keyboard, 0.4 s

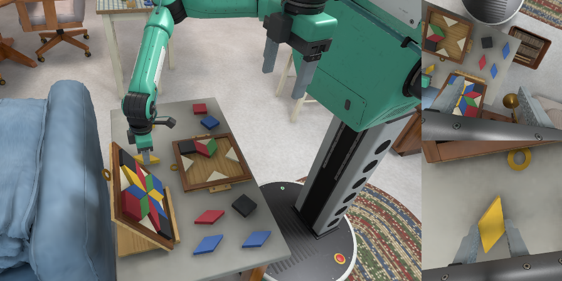R -185 696 643, -1 100 0, 29 1 -96, 37. L 142 260 440, -1 100 1, 44 1 -90, 79. Camera 724, 3 69 72, 100 -5 0

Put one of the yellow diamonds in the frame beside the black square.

R> d32 r37 w2 e1 x5
